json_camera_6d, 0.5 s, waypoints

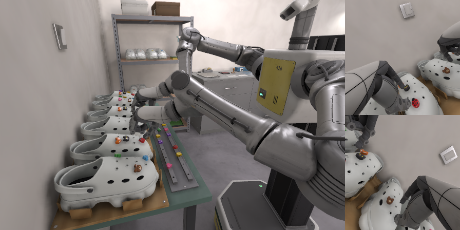R -151 -9 773, -42 72 55, -90 -25 -36, 17, tips 15 27 135, 16 73 136, 7 47 80, -11 43 71. L -115 63 599, -40 73 55, 91 34 23, 16, tips 15 -28 135, 16 -73 136, 7 -47 80, -11 -44 72. Camera 430, -1 -92 -39
{"right": {"position": [-0.151, -0.009, 0.773], "rotation": [0.123, 0.650, -0.750, -0.898, -0.248, -0.362], "gripper": 0.017, "thumb": [0.015, 0.027, 0.135], "index": [0.016, 0.073, 0.136], "middle": [0.007, 0.047, 0.080], "ring": [-0.011, 0.043, 0.071]}, "left": {"position": [-0.115, 0.063, 0.599], "rotation": [0.022, -0.598, 0.801, 0.914, 0.336, 0.226], "gripper": 0.016, "thumb": [0.015, -0.028, 0.135], "index": [0.016, -0.073, 0.136], "middle": [0.007, -0.047, 0.080], "ring": [-0.011, -0.044, 0.072]}}

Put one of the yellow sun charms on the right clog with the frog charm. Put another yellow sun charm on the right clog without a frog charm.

{"right": {"position": [-0.081, -0.005, 0.879], "rotation": [0.228, 0.466, -0.855, -0.964, -0.019, -0.267], "gripper": 0.016, "thumb": [0.015, 0.027, 0.135], "index": [0.016, 0.073, 0.136], "middle": [0.007, 0.047, 0.080], "ring": [-0.011, 0.044, 0.071]}, "left": {"position": [-0.040, 0.084, 0.640], "rotation": [-0.487, -0.468, 0.738, 0.849, -0.057, 0.525], "gripper": 0.015, "thumb": [0.015, -0.028, 0.135], "index": [0.016, -0.073, 0.136], "middle": [0.007, -0.047, 0.080], "ring": [-0.011, -0.044, 0.072]}}
